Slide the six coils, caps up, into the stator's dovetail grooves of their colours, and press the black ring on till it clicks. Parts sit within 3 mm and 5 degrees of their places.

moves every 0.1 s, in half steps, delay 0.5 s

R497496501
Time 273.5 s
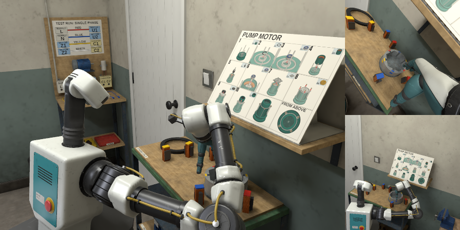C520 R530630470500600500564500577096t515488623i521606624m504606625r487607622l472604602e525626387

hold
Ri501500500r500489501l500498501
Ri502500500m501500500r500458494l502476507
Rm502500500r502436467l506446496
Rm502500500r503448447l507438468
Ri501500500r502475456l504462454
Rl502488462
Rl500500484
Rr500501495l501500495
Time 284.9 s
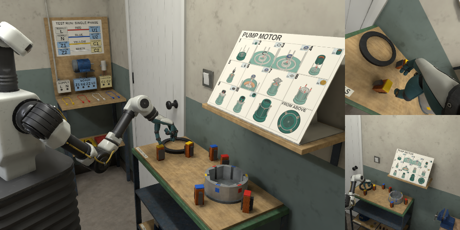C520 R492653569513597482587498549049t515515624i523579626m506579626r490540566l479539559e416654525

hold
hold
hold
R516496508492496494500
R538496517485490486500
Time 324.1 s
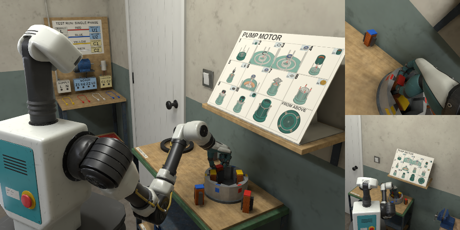C520 R546658515509600503587491549030t515524624i524569625m506569625r490543556l478542551e479658449

R497468496500498500500t500495500i500505500l501498504
R496456495504484502500r500500502
R489462490508462502500r500500502l501499503
R484474483508440502500r500500502
R476482477509428500500r500500502l501500502
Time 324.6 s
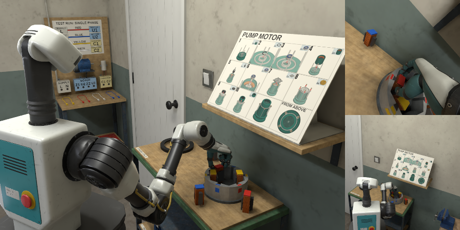C520 R546658515509600503587491549040t515519624i524574625m506574625r490541559l478541554e479658449

R471486474508424497500r500500502
R465488471505424494500
R462492469505422491500
R462496469505422489500
R461502467505424489500
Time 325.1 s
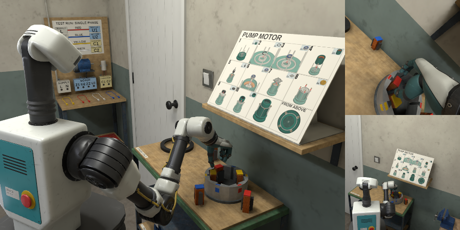C520 R544651513506599509570490571049t515515624i524579625m507579625r490540564l479538559e489659442

R464506466505424489500
R465510464506424488500
R469512464507422486500
R473512461509424487500
R477510461511426488500
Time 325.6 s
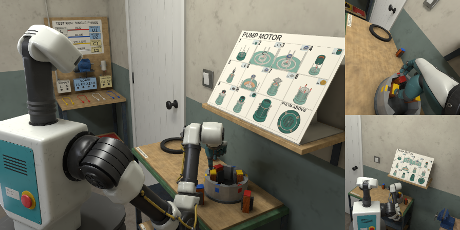C520 R536649506505599516512484598050t515514624i524579625m507579625r490540566l479539560e506658419

R481508459514424487500
R484506456514426485500
R488506453515426483500
R489506452517426484500
R491506453516426486500
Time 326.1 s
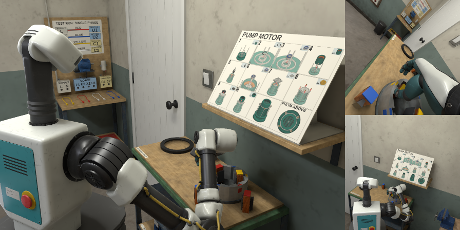C520 R529651499504597524449481584050t515514624i524579625m507579625r490540566l479539560e520648400

R492508453514426487500
R494508459508430488500
R496508469505438491500
R497506480503456495500
R497504487
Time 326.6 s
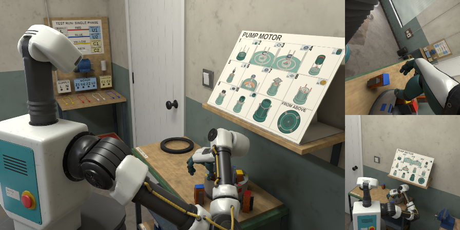C520 R525653490498594535410483540050t515514624i524579625m507579625r490540566l479539560e525641394

R497500492499494497500
hold
hold
R498504499t500505500i500495500m500495500
R498510499
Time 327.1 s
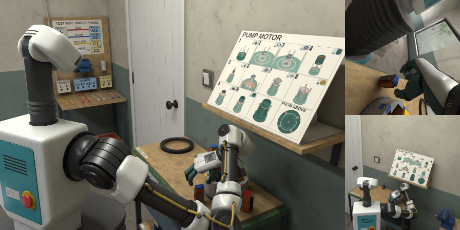C520 R524655482485591538401490487050t515514624i524579625m507579625r490540566l479539560e525642401

R497518496t500505500i500495500m500495500
R497524496t500504500i500495500m500495500
R497522496t500504500i500495500m500495500
R497514496t500504500i500495500m500495500
Rt500504500i500495500m500495500
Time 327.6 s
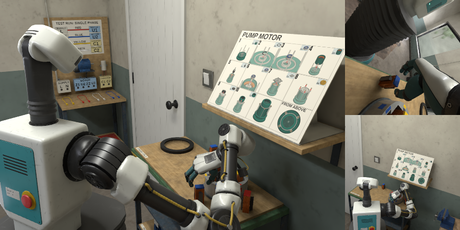C520 R524656482485592537402491484045t515516624i524577625m507577625r490540566l479539560e524642402

Rt500504500i499500500m500498500
Rt500504500i500501500m500501500
Rt500505499i500497499m500497499l500501499
Rt501514496i499490498m499491497r500500497l500500498
Rt502522493i498486496m499486495l500500497
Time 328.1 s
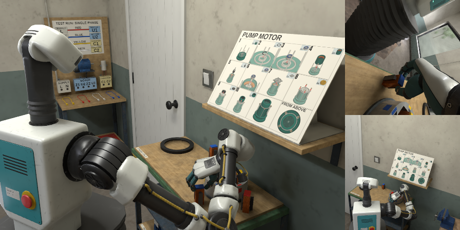C520 R524660482485592537402490484033t515522624i524570625m507570625r490540566l479539560e523644402

Rt502524492i498486496m499486495r500500497l501500497
R496492498502504501500t502524492r500500497
R493482501504510502500r500500497l501501497
R487474509504524500500t501524492
R477474524504542497500r500500497l500500498
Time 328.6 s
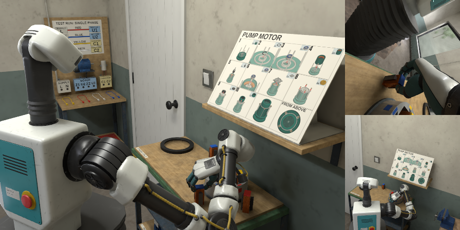C520 R524661482485592537402491484027t515526624i524568625m506568625r490540565l479539558e523644402

R469476538505556496500l500500498
R466480548506562496500
R470482545508558497500r500501498l500501498
R475486536510548498500
R482488522510534498500
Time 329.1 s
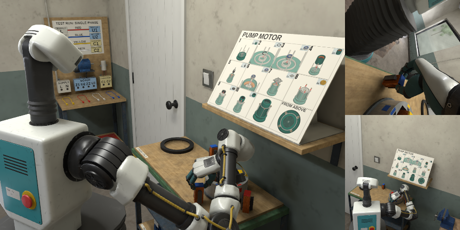C520 R523658483489591540401490495026t516526624i523567625m506567625r490540560l479540554e524643397

Rr500501499l500501499
hold
R500498496
Rt500524492r499501499
hold
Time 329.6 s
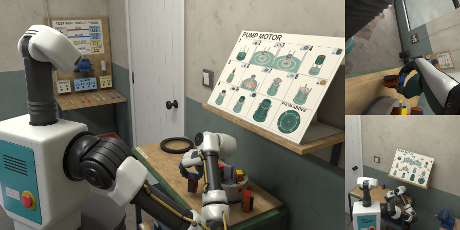C520 R517655494510589545408491538026t516526624i523567625m506567625r490541557l479540552e518649395

hold
B501502498
B505509491
B511520482
B518531472
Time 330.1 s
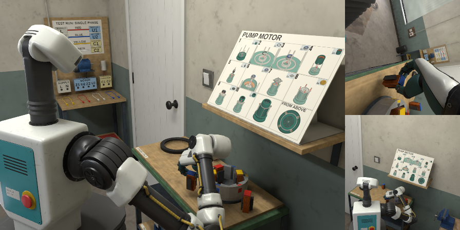C520 R517654495512588546410491542026t516526624i523567625m506567625r490542557l478541551e518649395

B523539465
B527546458
R499496497 B531552452
R500498496 B533555449
B535558446
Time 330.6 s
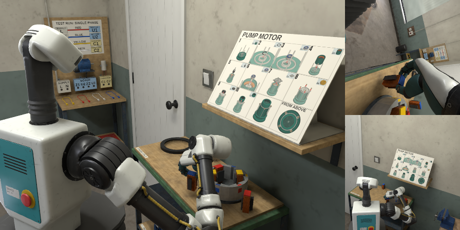C520 R517654495513588545411491544026t515526624i523567625m506567625r490542556l478541551e515650396

B535557446
B533554449
B530551453
B526545459
B522537465
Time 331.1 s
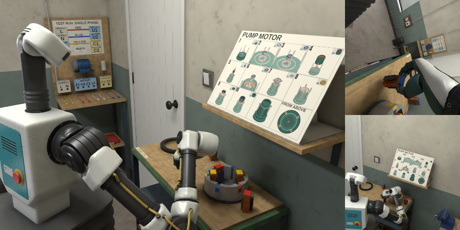C520 R512654505521588542420491559026t515526624i523567625m506567625r490542556l478541551e491650409

R499496493 B516528473
B511519482
hold
hold
hold
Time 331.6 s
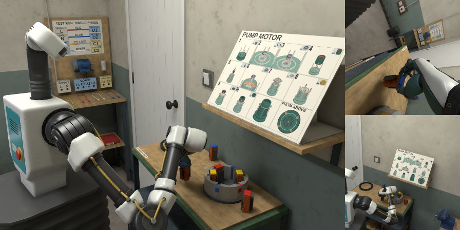C520 R511654515528588538431491572026t515526624i523567625m506567625r490542556l478541551e474649421

hold
hold
hold
hold
hold
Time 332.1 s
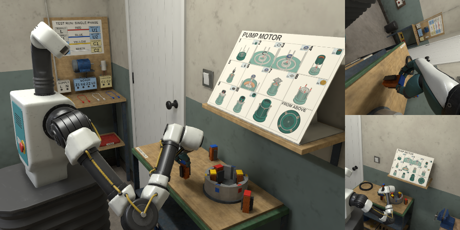C520 R511654516530588537435491575026t515526624i523567625m506567625r490542556l478541551e472649423

hold
R504490506497518505500
R510484516496538512500
R518478527496554516500
R521476529495564518500
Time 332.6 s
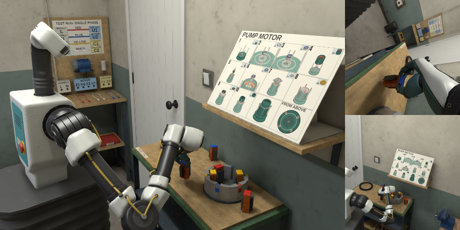C520 R511654516530588537435491575026t515526624i523567625m506567625r490542556l478541551e471649424

R524472528496568521500
R524472523496572521500
R526472520496570521500t500524492
R525472517496570521500
R526470515496570521500
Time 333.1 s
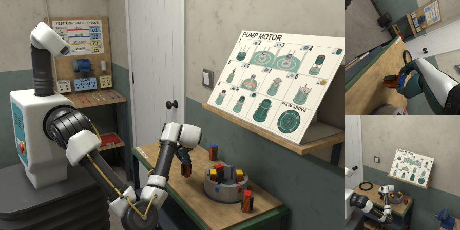C520 R513653519531591528452489587026t515526624i523567625m506567625r490542556l478541551e470655433

R527472514495570518500
R527472514494572517500
R528472512491572513500
R529474510489572508500
R532474507487572503500
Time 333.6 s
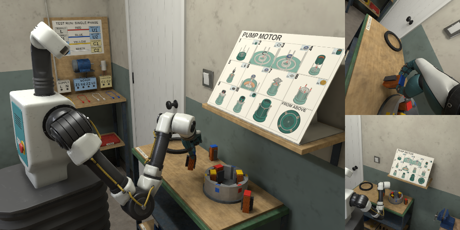C520 R520647524524597509510488599026t514526624i523567625m506567625r490542556l478541551e465662464

R536478505486572497500
R541478503485570490500
R548480498482570486500
R554480492480570483500
R562482484478570482500
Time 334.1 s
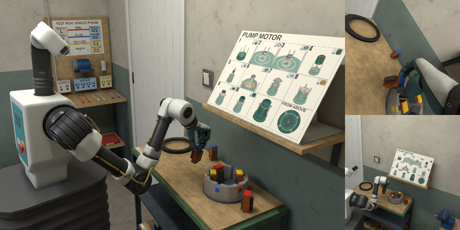C520 R528641527510599492570498571026t513526624i523567625m506567625r490542556l478541551e460653496

R568486476478568482500
R571492467480568483500t503525492i499488497
R570500459480568486500
R564512459487566491500
R552522459496560498500
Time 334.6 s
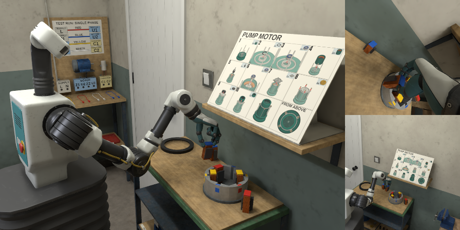C520 R538637527508597476597499526026t513526624i523567625m506567625r490542556l478541551e460645506

R529528470503544504500
R508524480506526505500
R495512493505510503500
R494500499
hold
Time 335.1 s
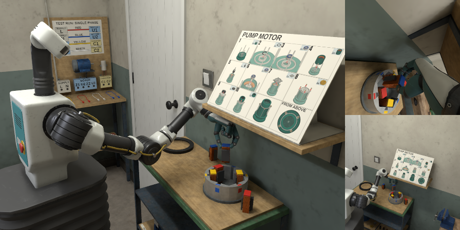C520 R557638518497591458593487465026t514526624i524567625m506567625r490542556l478541551e474630506

hold
hold
R494500499500502500500
R494506499500506500500
R496508500
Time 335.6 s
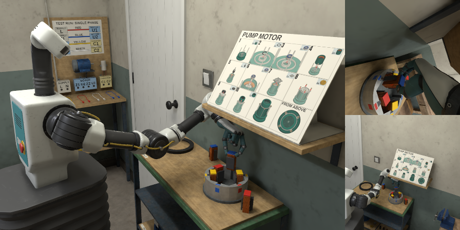C520 R559642514487592462586491449026t514526624i524567625m506567625r490542556l478541551e477627505

R496508500
R494504499
R493504496
R494502499
R495502497
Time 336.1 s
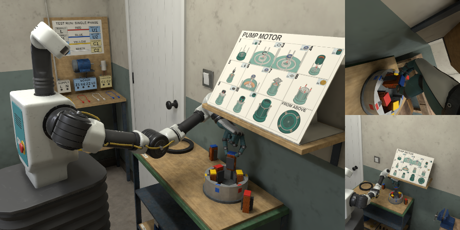C520 R559644515486592463585491448026t514526624i524567625m506567625r490542556l478541551e478626505

hold
hold
hold
R494508499
R494524499
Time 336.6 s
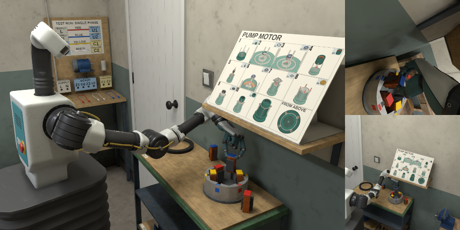C520 R559646515486592463585491447026t514526624i524567625m506567625r490542556l478541551e477627505

R492538498
R492538498
R494532499
R494524499
R495516497t503525492
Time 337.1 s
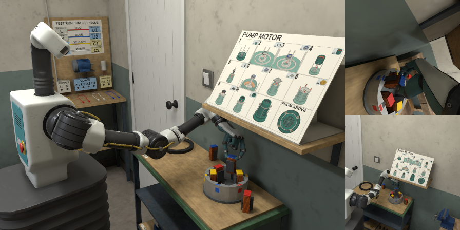C520 R559649515486592463585491447026t514526624i524567625m506567625r490542556l478541551e477628504

R495510497t503519495i499491498m500490497
R495504497t501507499i500497499m500497499
R494500499t500499500i500501500m500501500
Rt499497500i500503500m500503500
R492498498t500495500i500505500m500505500
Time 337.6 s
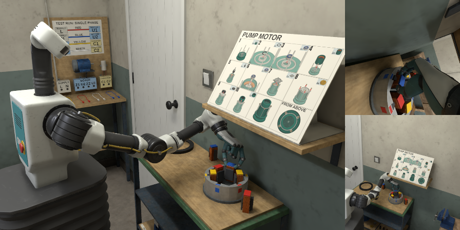C520 R559657515486592463585491447026t514526624i524567625m506567625r490542556l478541551e476631503

Rt500495500i500506500m500506500r500500503l500500503
Rt500497500i500504500m500504500r500499504l500499503
Rm500501500r500500505l501498506
R495486497t501499500i500501500m500501500r500500504l500499504
R495466497500498500500r500500504l500500503
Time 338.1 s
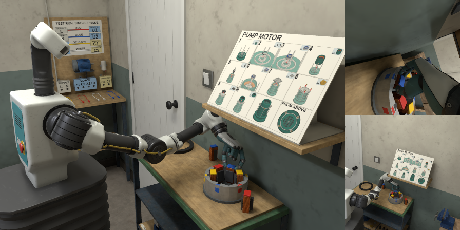C520 R559658515487592463585491447033t514522624i524570625m506571626r490542556l478541551e476631503

R494456508505484503500r500500502l500500502
R491462522510464507500r500500502
R486474540514446512500l501500501
R484482553516434513500r500499501l501500501
R481488564518428514500r500499501
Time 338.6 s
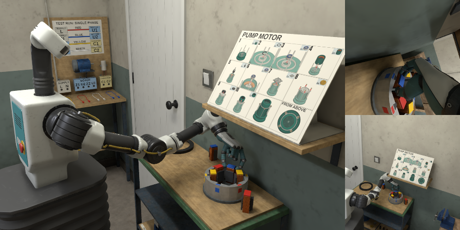C520 R559657515486592463585491448040t515519624i524574625m506575626r490542562l478540557e476631503

R478492570516426513500
R474494572512424511500r500499501l500499501
R474496572512424508500
R473498570510424507500
R474500568508424506500
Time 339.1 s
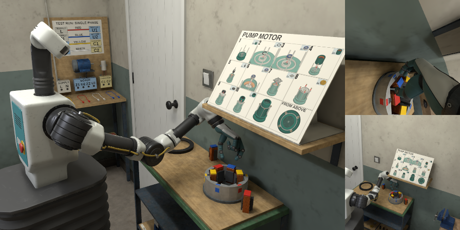C520 R558650525493595469599504489041t515519624i524575625m507575626r490541565l479540559e472635504

R474502568507424504500
R475502566506422501500
R475502561504422500500
R479502554505424498500
R481504551505424496500
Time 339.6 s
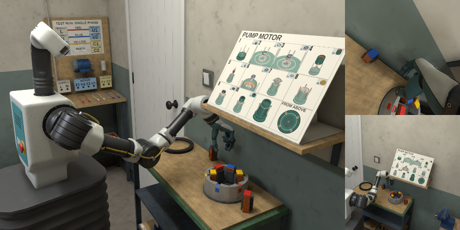C520 R553650541502597475589510545041t515519624i524575625m507575626r490540566l478539560e469637505

R483504545505424494500
R486502540505422494500
R491502531507422495500
R495500522510430498500
R500502513511438501500
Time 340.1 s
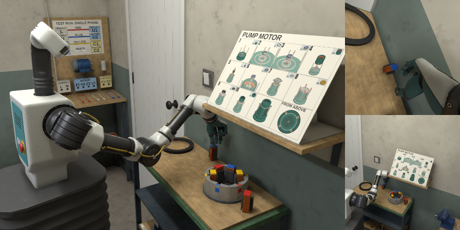C520 R549651558516598486537507593041t515519624i524575625m506575626r490540566l478539560e471635506

R499500506510456503500
hold
R492498498502494501500
hold
hold
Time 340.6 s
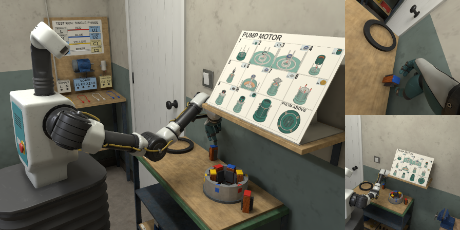C520 R548652567522597503481501598041t515519624i524575625m507575626r490540566l478539560e476629504

hold
hold
R493512496t500503500i499499500m500498500
R492528498t500509498i499495499m500495498r500500498l501501498
R492536498t500505500i500495500m500494500r501500500l501500500
